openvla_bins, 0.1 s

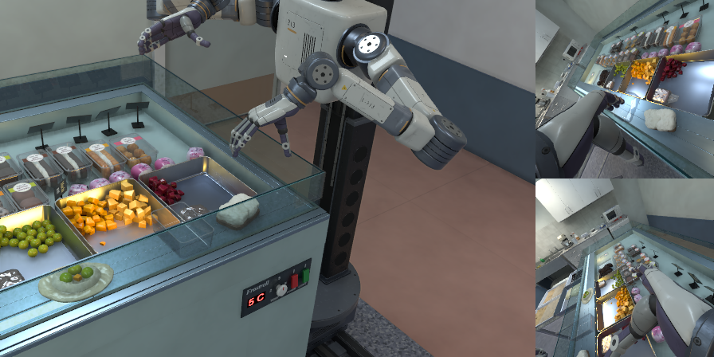R -237 -327 1565, 6 88 -47, -100 3 -7, 96, tips 15 -36 106, 21 130 107, 4 130 108, -13 131 105, -30 123 85. L -13 -63 1380, -10 90 41, 99 6 10, 96, tips 15 12 123, 21 -106 124, 4 -106 125, -13 -107 122, -28 -104 102. Camera 938, 9 -85 -52

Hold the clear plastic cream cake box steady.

128 128 128 128 128 128 255 128 128 128 128 128 128 128 128 128 128 128 128 128 128 128 123 128 131 122 145 137 255 128 128 128 128 128 128 128 128 128 128 128 128 128 128 128
